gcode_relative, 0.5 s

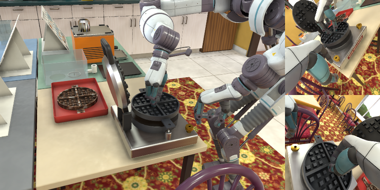R 595 319 139, -1 0 -100, 56 83 -1, 3, tips 22 42 153, 24 75 154, 9 56 79. L 418 448 126, 0 0 -100, -96 27 0, 26, tips 21 -26 153, 22 -90 155, 9 -54 92. Camera 750 1134 640, -11 -86 -50, -99 10 4

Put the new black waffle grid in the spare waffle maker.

T1 G91 G1 X0.3 Y-1.4 Z-7.4 A0.2 B-0.4 C-0.5 S0.0
T2 G91 G1 X0.0 Y0.0 Z0.0 A0.0 B0.0 C0.0 S26.0
